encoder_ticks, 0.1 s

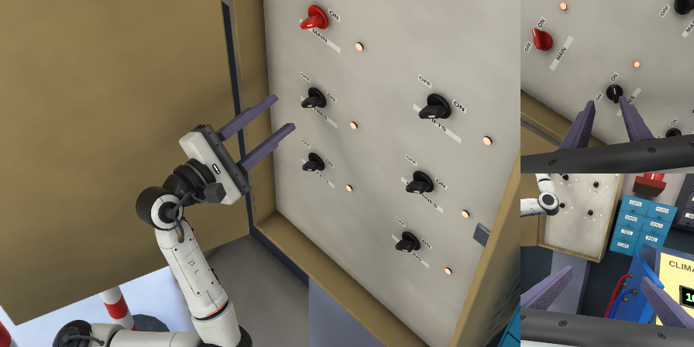R joints -5 39 64 124 -56 88 -35, 333 -334 1062, 62 78 -7, 79 -61 10, 128. L joints 111 -10 27 97 123 85 -80, 426 515 1433, 71 71 0, 50 -50 -71, 46. Torso joints 231. Camera 484 -354 2608, -6 54 -84, 100 4 -5
1995,2492,2778,3461,1410,3054,1655,128,3308,1933,2356,3151,3446,3019,1133,46,231

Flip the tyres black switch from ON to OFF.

1995,2492,2778,3461,1410,3054,1655,128,3290,1938,2367,3139,3458,2996,1147,46,231
